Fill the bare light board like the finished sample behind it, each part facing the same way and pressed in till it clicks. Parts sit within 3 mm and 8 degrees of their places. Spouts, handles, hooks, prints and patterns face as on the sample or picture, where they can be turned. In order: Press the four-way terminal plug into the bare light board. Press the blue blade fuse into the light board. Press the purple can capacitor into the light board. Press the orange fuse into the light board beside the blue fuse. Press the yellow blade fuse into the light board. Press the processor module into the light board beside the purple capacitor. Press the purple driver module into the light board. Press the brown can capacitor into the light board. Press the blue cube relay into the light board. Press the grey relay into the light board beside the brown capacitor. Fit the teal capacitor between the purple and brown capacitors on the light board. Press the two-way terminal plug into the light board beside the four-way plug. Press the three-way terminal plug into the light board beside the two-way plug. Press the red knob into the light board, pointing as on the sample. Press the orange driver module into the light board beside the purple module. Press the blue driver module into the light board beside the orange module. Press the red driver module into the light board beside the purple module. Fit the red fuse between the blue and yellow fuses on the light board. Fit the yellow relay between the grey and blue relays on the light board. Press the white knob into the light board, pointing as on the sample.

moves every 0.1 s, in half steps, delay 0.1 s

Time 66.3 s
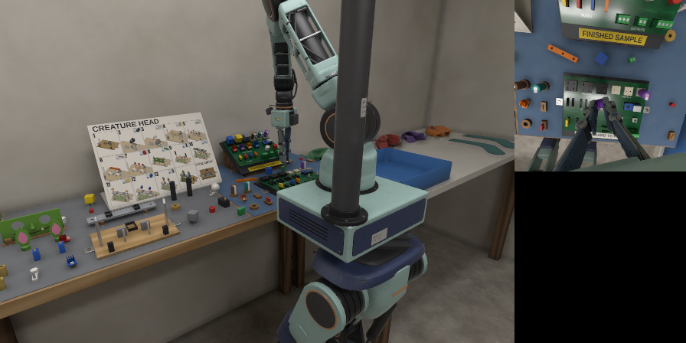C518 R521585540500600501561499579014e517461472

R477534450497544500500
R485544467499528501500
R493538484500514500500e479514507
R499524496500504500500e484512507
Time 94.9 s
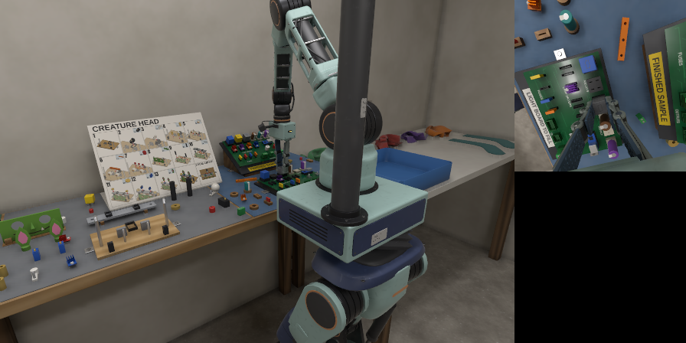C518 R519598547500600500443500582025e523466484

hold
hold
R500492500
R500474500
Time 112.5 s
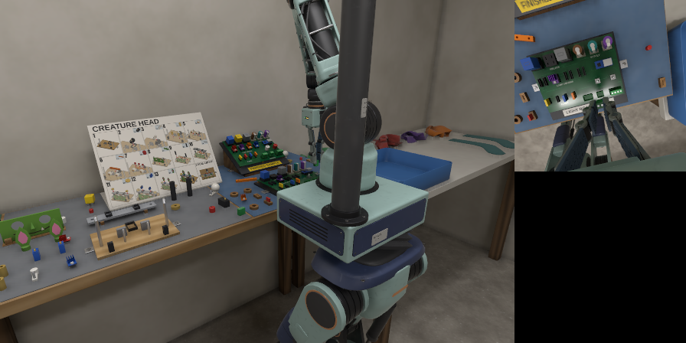C518 R550587530501600499582499558014e528455469

R501540499
R500514497
R500518500
R500522500
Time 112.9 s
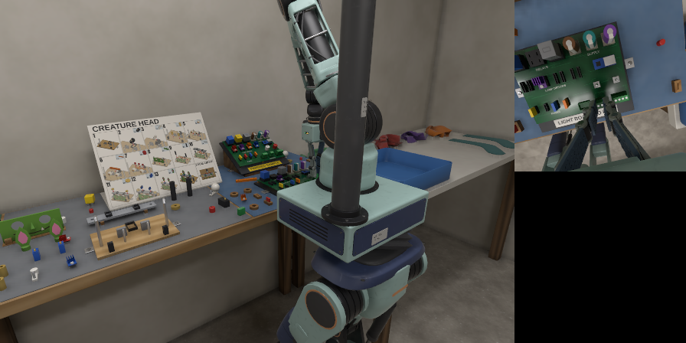C518 R550597530501600500582499557014e525460478

R500524500
R500524500
R500528500
hold
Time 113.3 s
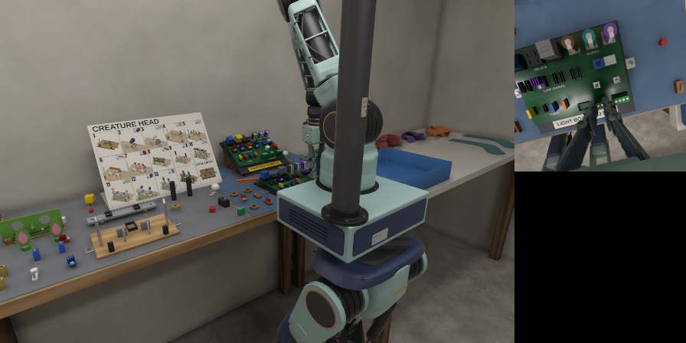C518 R550598530501600501582499557014e526461479

hold
R500514500
R500500500
R500496500
hold
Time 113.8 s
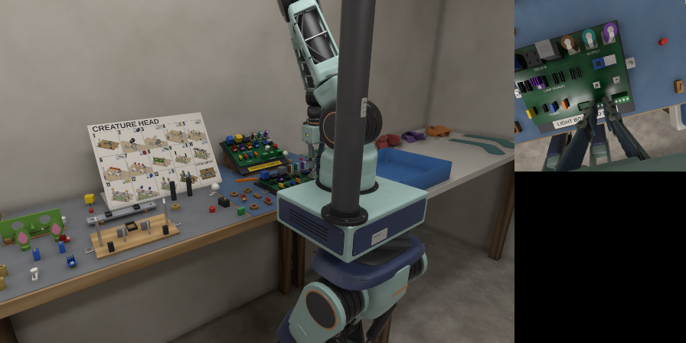C518 R550598530501600500582499557014e526461478

hold
R500496500500500500513
hold
R500498500
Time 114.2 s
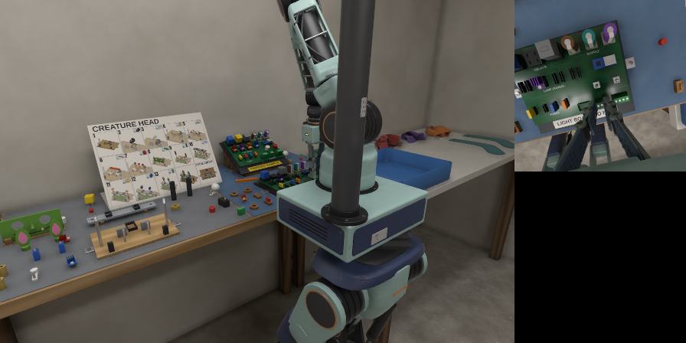C518 R550597530501600500582499557021e526461478

hold
hold
Re518494499
Re534490501
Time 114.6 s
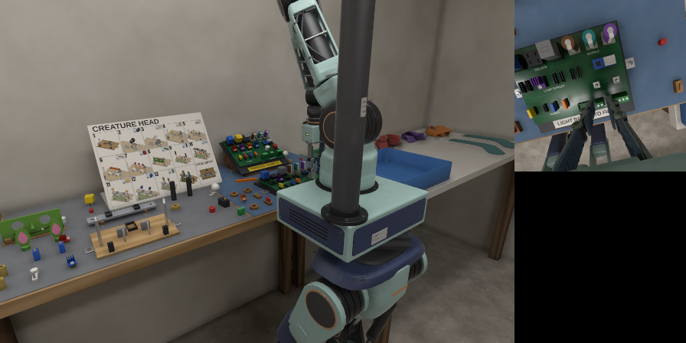C518 R550597530501600500582499557027e526461478

Re537488501
R500496500e533488496
R500482500e527486488
R500462500e516482473
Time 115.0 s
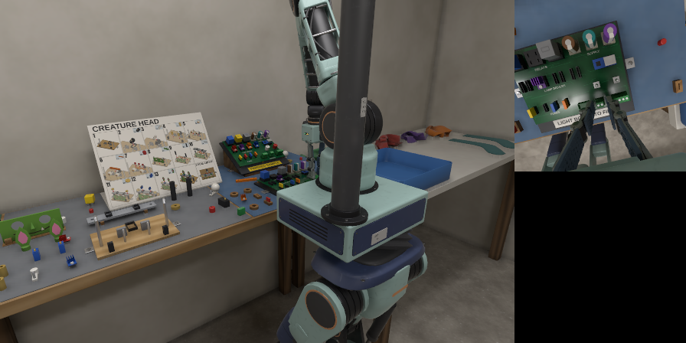C518 R550597530501600500582499557027e533458478

R500436500
R500416500
R501408499
R497418497499502499500
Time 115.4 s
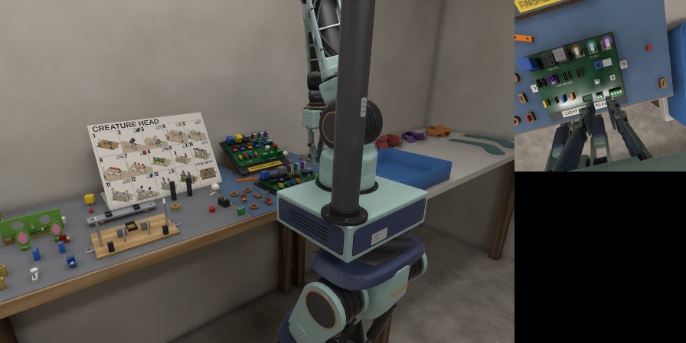C518 R550582530501600500582499558027e537453469

R487446493499508499500
R469472482499516501500
R438490465499532501500
R413498447500546500500
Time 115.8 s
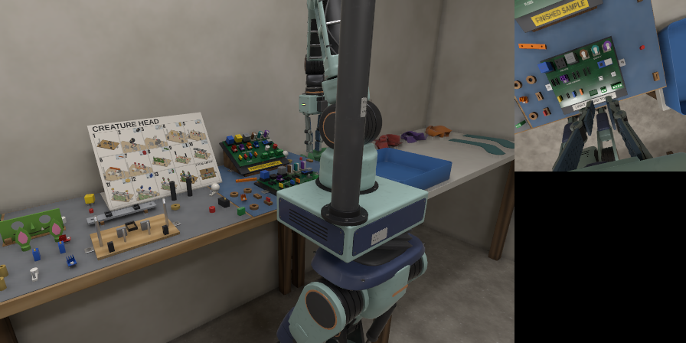C518 R546571528501600500587499550027e540448458

R395502434500554500500
R395502429500558500500
R394500422499562501500
R394500419500562503500
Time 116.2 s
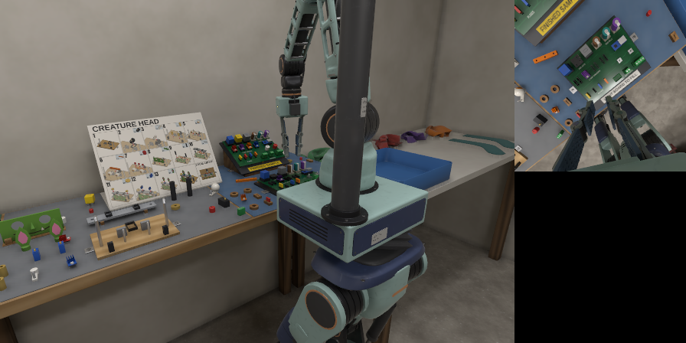C518 R524571513502600500599498511027e542446449

R400500416500560503500
R404502415499560501500
R404508409499562501500
R406520408499562501500
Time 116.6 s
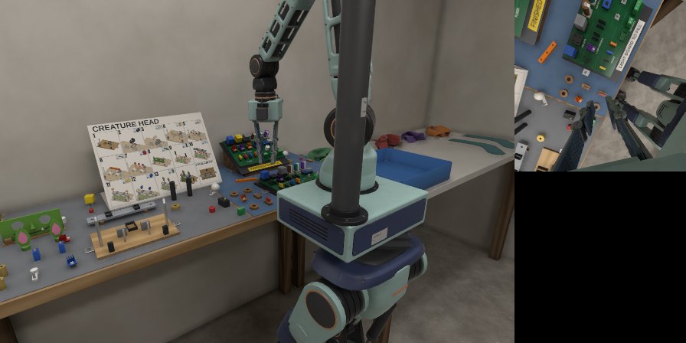C518 R502572494501600500594499467027e544445442

R415544409500558503500
R429564421499550504500
R452574444497536503500
R472568468499522501500
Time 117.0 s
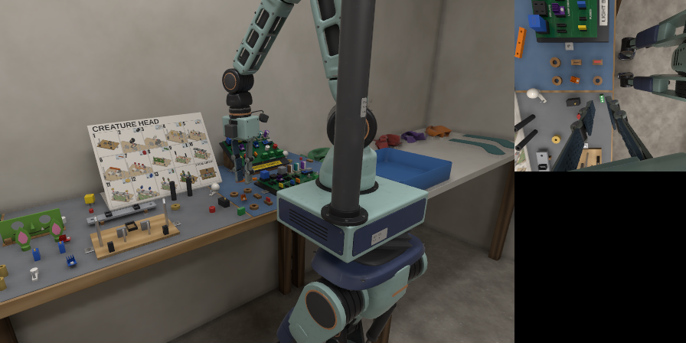C518 R485582476501600500575499433027e534446441

R488552487e449516502
R497530497e470510501
hold
hold
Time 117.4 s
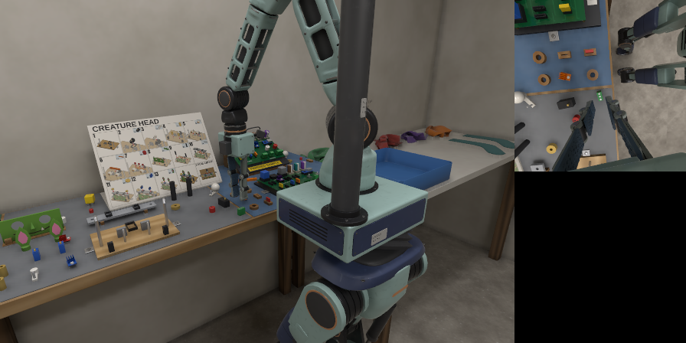C518 R483592473501600500570499428027e523450441

R500500500
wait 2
R500506500
R499514499
R499526499
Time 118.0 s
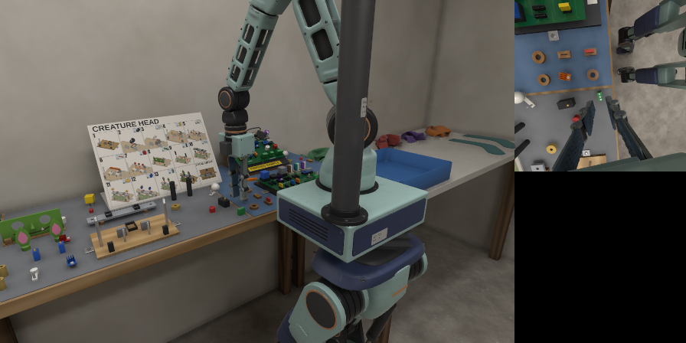C518 R483592473500600500570499428027e522450442

R500536500
R501540501
R500538500
R500530500
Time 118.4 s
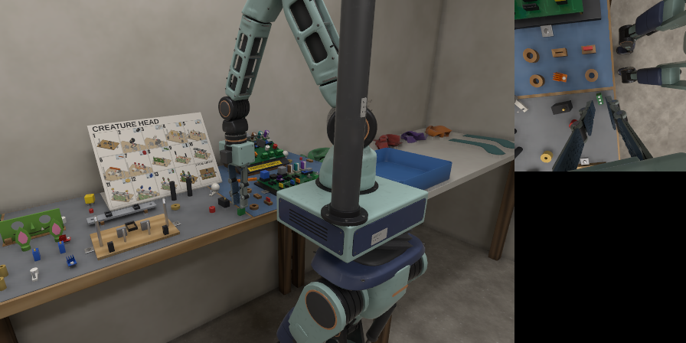C518 R483599473501600500570499429027e516453444

R500518500
hold
R500502500
hold
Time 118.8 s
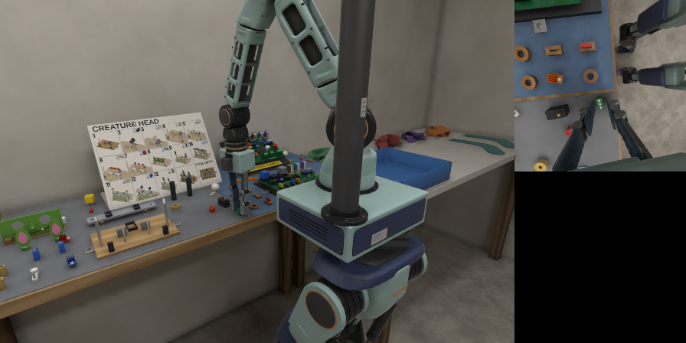C518 R483604473501600500570499428027e512455446

hold
R500500500500500500473
hold
hold
hold
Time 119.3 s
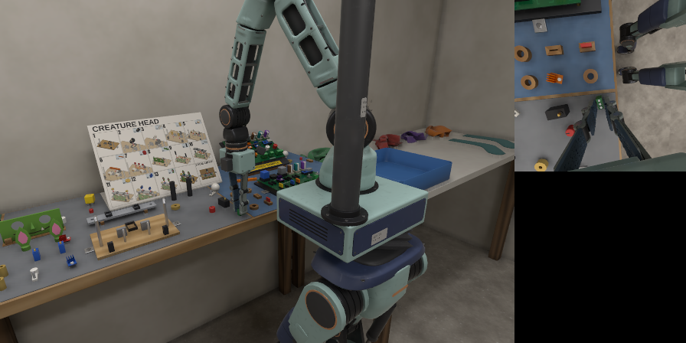C518 R483604473500600500570499428013e512455446

hold
hold
hold
hold
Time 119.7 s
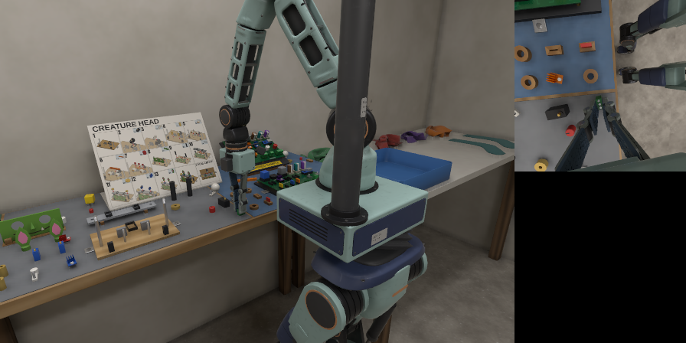C518 R483604473500600500570499428011e512455446

R500496500
R500482500
R500464500
R501440501
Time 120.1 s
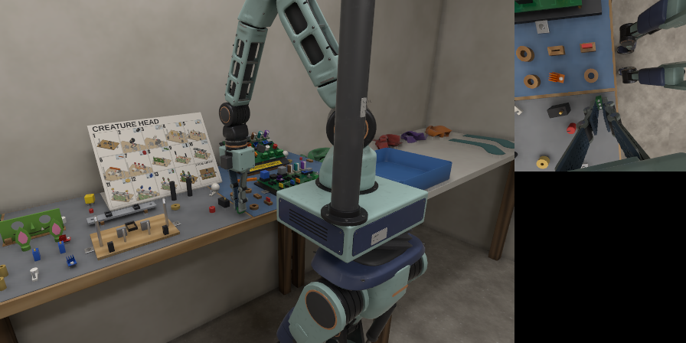C518 R483601473500600500570500428011e513454446

R506424506500502500500
R521442524
R537470547500504500500
R561490575499506499500
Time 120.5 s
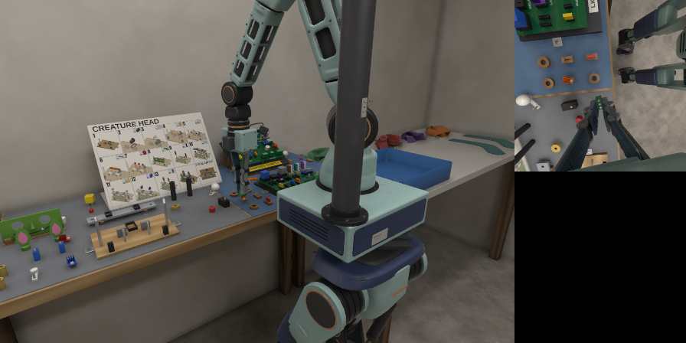C518 R486588476500600500569500428011e526448442

R582498591499508499500
R594500598500508500500
R600502595503508500500
R604502591503508497500
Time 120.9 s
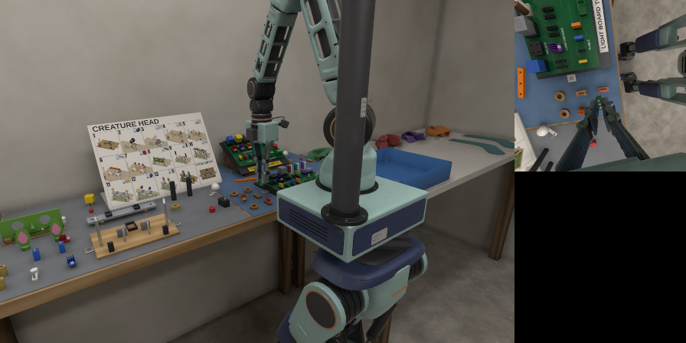C518 R504587496499600498565499424011e530448448

R607500588503508497500
R612500587501508499500
R610500580501508499500
R598502564501506499500
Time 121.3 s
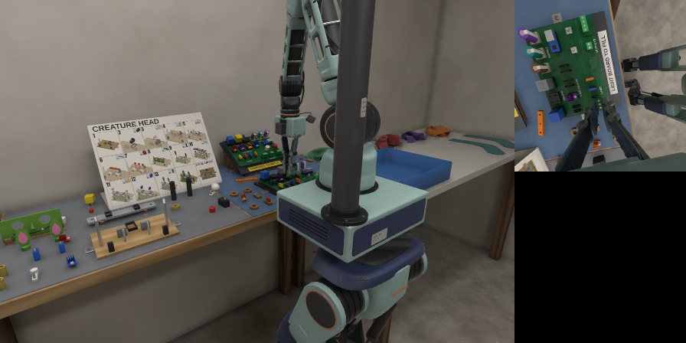C518 R527587515499600499560500420011e533450458

R582506551501504499500
R552520531501504499500
R524532513
R504530504
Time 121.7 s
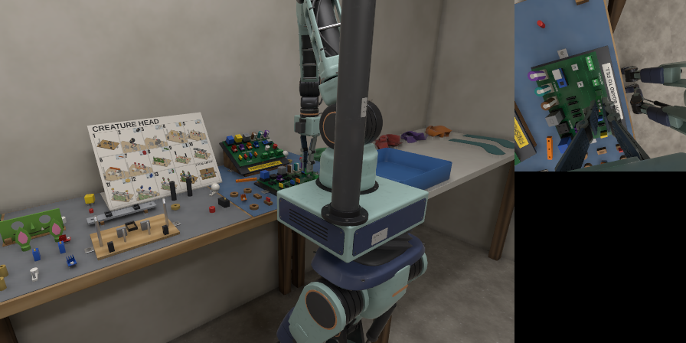C518 R542590524499600499557500418011e534453468

R500520500
R499510499
R499504499
hold
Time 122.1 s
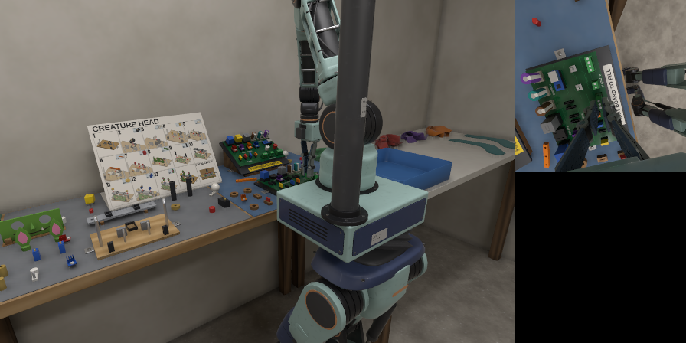C518 R542594524500600500557500418011e533455471

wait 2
R500504500
R500508500501500499500
R500512500
R499514499
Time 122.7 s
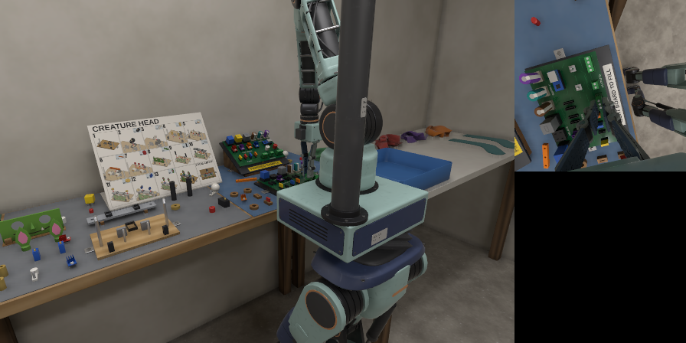C518 R542595524500600500557500418011e533455472

R500516500
R500518500
R500522500
R500526500
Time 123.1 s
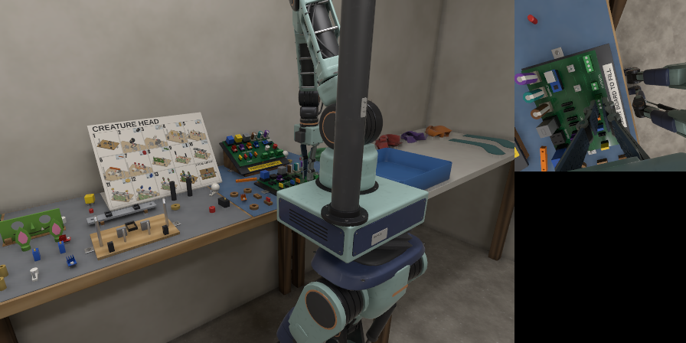C518 R542597524500600500557500418011e532456474

R500526500
R500528500
R500530500
hold
hold
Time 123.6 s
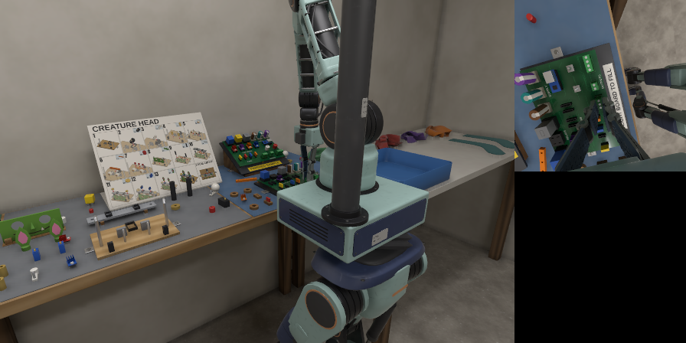C518 R542598524500600501557501418011e532457475

R500514500
R500500500
R500496500
hold
hold
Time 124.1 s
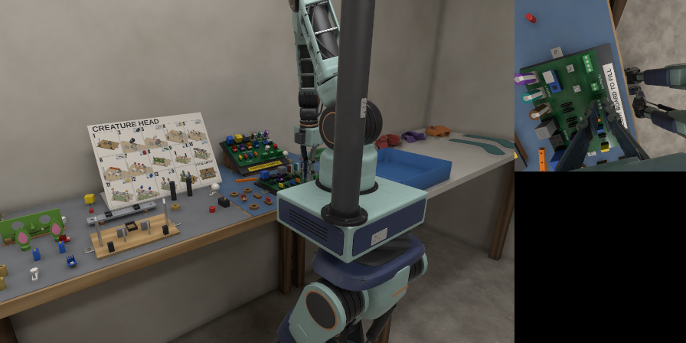C518 R542598524500600500557500418011e532456474

R500496500500500500523
hold
hold
hold
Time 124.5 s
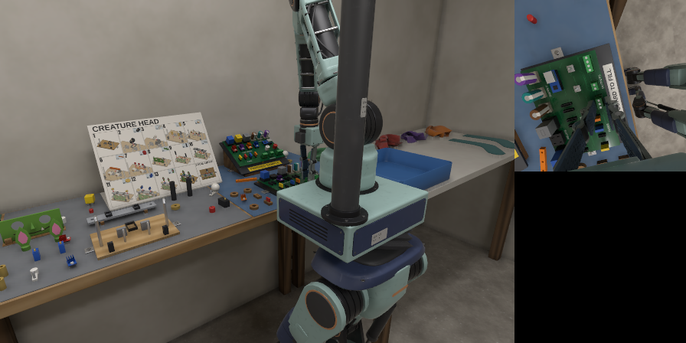C518 R542598524500600500557500418028e532456474

hold
hold
R500492500
R499476499
R489460486500496500500
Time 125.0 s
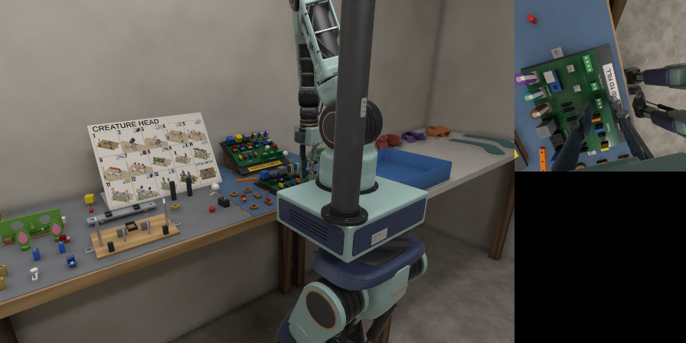C518 R542597524500600500557500418034e532456473

R472452463500488500500
R450460437500480500500
R430480412499472499500
R414498399497468500500
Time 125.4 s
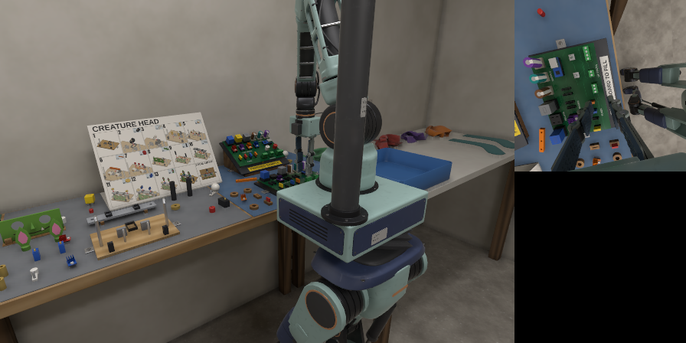C518 R536588517500600501564501423034e535450460

R409502399499466501500
R401502401499466501500
R396500409499466501500
R388500419497466500500
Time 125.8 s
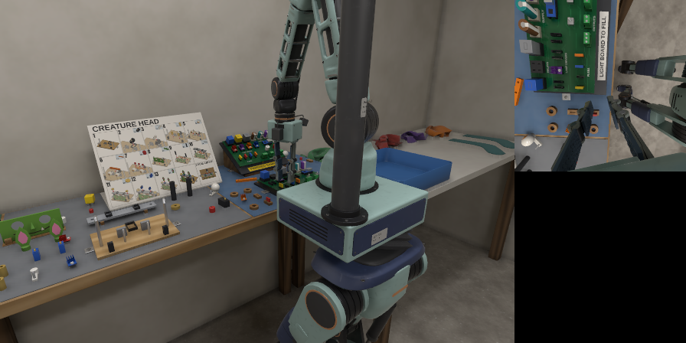C518 R517588495500600501581500441034e538446448

R381500426497464500500
R377500441499466501500
R366500459499466501500
R365502480497466503500
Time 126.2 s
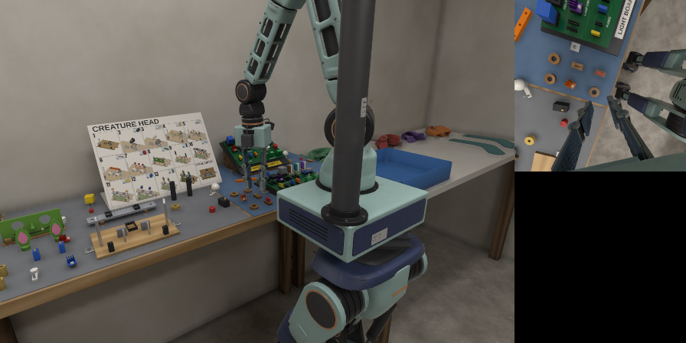C518 R492588479501600501593499464034e531447444

R368506505497468503500
R389520518499472501500e419538517
R425544520499480501500e426540521
R459552518500490503500
